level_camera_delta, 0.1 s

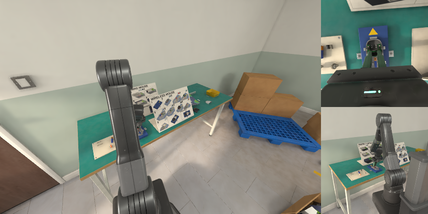R -189 628 633, -19 94 28, 83 0 56, 15. Base. Head -20 34. Camera 687, 0 57 82, 100 0 0

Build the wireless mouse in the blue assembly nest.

R500506500500500500494
